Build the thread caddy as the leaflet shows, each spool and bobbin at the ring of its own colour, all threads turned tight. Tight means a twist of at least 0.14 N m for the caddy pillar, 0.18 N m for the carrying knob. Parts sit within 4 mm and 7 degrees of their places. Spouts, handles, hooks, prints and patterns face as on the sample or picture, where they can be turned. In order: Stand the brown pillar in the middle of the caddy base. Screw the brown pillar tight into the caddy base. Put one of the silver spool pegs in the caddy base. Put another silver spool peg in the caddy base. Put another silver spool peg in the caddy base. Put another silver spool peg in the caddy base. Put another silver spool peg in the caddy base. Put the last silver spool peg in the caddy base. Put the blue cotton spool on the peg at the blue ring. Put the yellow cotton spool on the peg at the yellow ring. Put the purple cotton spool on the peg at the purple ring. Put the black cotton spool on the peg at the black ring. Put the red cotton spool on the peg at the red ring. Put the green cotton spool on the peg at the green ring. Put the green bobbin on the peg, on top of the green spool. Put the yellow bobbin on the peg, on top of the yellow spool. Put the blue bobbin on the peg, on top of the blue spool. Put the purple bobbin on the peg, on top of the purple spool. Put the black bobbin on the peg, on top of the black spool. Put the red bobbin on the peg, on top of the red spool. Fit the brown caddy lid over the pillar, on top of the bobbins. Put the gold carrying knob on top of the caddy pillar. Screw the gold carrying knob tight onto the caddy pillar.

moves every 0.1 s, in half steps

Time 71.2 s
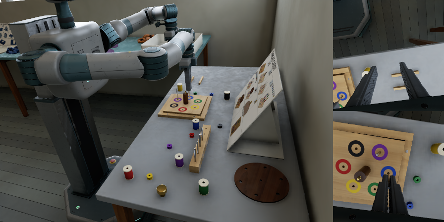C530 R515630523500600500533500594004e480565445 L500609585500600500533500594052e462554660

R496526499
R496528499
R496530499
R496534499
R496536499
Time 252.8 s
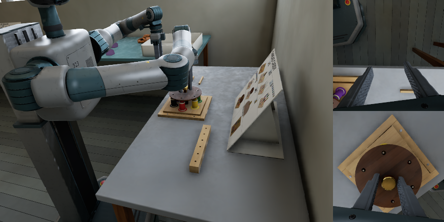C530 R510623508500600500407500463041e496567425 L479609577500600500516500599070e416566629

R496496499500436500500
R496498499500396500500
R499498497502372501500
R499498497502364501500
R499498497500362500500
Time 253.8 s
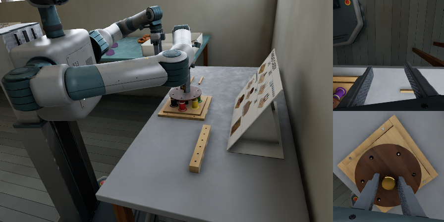C530 R510623508500600500549500413041e496563424 L479609577500600500516500599070e416566629

R498498499500360500500e499504504
R499498497500362500500
R497498497500362500500
R498498499500362500500
R496498499500360500500
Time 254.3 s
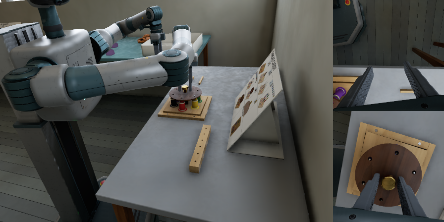C530 R510623508500600500600500490041e497563424 L479609577500600500516500599070e417566629

R498498499500360500500
R499498497500360500500
R499496497500360500500
R497496497500360500500
R496496499500360500500
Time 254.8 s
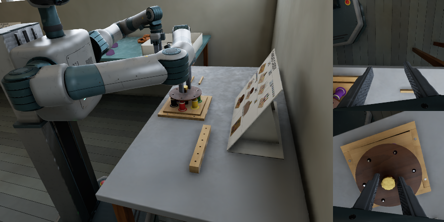C530 R510623508500600500564500577041e497561424 L479609577500600500516500599070e417566629

R496498499500362500500
R498498499500362500500
R498498499500362500500
R499498497500360500500
R499498497500360500500
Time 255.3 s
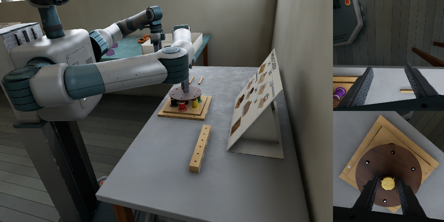C530 R510623508500600500473500596041e497560424 L479609577500600500516500599070e417566629

R499498497500360500500e501506504
R498496499500360500500
R496498499500384500500
R496498499500426500500
hold
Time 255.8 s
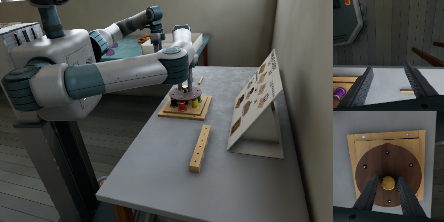C530 R510623508500600500413500549041e497561424 L479609577500600500516500599070e417566629

hold
hold
hold
R498496499501500498485
hold
hold
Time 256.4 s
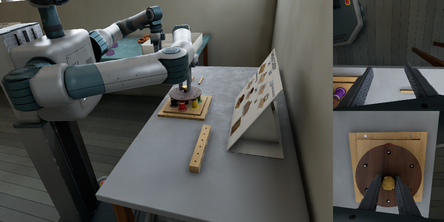C530 R510623508500600500412500547030e497561424 L479609577500600500516500599070e417566629

R499498497500500500500
R499498497500522500500
R499498497500564500494
R498500499500604500500
R498500499500628500500
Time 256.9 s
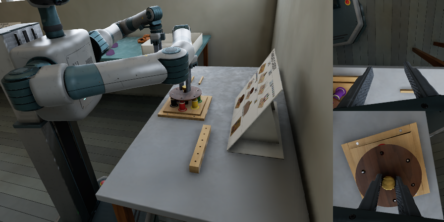C530 R510623508500600500433500575030e497561424 L479609577500600500516500599070e416566629

R498502499500636500500
R498502499500638500500
R498502499500640500500e499510504
R499502497500640500500
R499502497500640500500
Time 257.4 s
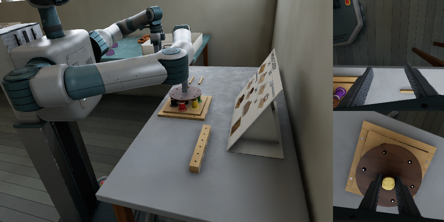C530 R510623508500600500523500597030e497561424 L479609577500600500516500599070e417566629

R499502497500640500500
R498502499500640500500
R498502499500640500500
R498502499500640500500e499510504
R498502499500640500500
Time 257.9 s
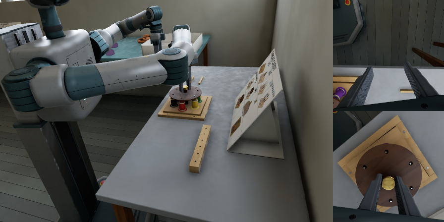C530 R510623508500600500593500536030e497561424 L479609577500600500516500599070e417566629

R498502499500640500500
R498502499500640500500
R498502499500640500500e499514502 Le501500498
R498502499500640500500
R498502499500640500500
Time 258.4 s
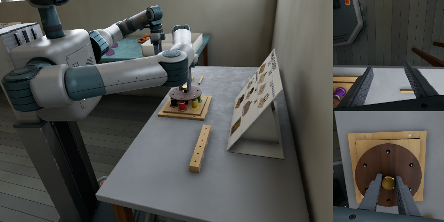C530 R510623508500600500582500443030e496563424 L479609577500600500516500599070e417567629

R498502499500640500500
R498502499502640501500
R498502499501638498500
R498502499501638498500
R498502499500640500500
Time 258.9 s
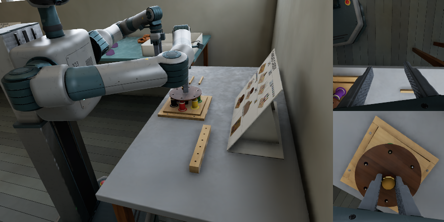C530 R510623508500600500500500400030e496564425 L479609577500600500516500599070e417567629

R498502499502640501500
R498502499502640501500e499520504
R498502499500640500500
R498502499500640500500
R498502499500616500500
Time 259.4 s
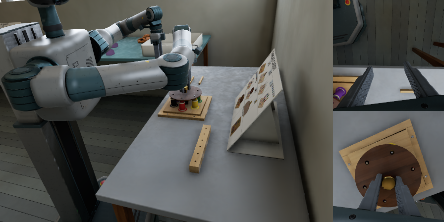C530 R510623508500600500417500444030e496566425 L479609577500600500516500599070e417566629

R498502499501576498500
hold
hold
hold
hold
R499502497500500500512
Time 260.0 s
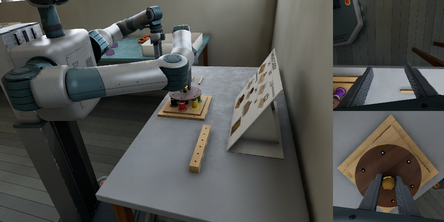C530 R510623508500600500406500465030e496567425 L479609577500600500516500599070e417566629

hold
hold
hold
hold
hold
R496498499501492498500
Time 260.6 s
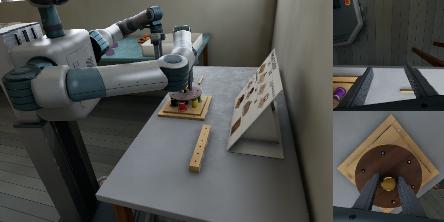C530 R510624508500600500406500465042e496567425 L479609577500600500516500599070e417567629

R496498499501456498500
R496498499500414500500
R498496499500380500500
R498496499500366500500
R498498499502362501500
